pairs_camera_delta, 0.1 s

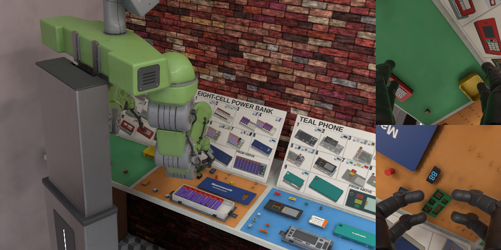R 39 170 1901, -2 87 49, -100 0 -5, 36, tips 18 -26 131, 18 26 131, -18 26 131, -18 -26 131. L -277 6 2026, -4 90 44, 96 -10 27, 126, tips 18 74 147, 18 -74 147, -18 -74 147, -18 74 147. Base. Camera 1029, 4 -89 -45

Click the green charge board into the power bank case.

R: position x=+1 y=-2 z=+4 rotation rx=-0.9 ry=+8.6 rz=+4.0 grip=-1 thumb thumb_x=+0 thumb_y=+0 thumb_z=+0 index index_x=+0 index_y=+0 index_z=+0 middle middle_x=+0 middle_y=+0 middle_z=+0 ring ring_x=+0 ring_y=+0 ring_z=+0 | L: position x=+0 y=+0 z=+0 | base forward=+0 left=+0 turn_left=+0.0
